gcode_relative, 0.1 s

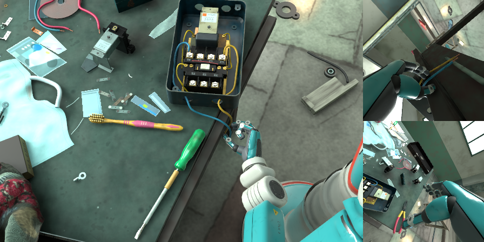R 376 -152 354, 0 0 -100, 100 0 0, 63, tips 10 -8 81, 14 69 82, 3 70 83, -8 70 80, -19 69 68. L 289 44 -27, 93 -19 -30, 20 98 0, 18, tips 9 -17 82, 15 -44 82, 4 -45 83, -6 -26 44, -14 -26 39. Camera 183 343 719, 25 -33 -91, -87 -49 -6

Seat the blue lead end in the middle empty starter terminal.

T2 G91 G1 X0.0 Y0.0 Z0.0 A0.0 B0.0 C0.0 S11.5
T2 M100 (thumb) 0.9 -6.1 0.0
T2 M100 (index) 0.0 4.0 0.0
T2 M100 (middle) 0.0 5.1 -0.1
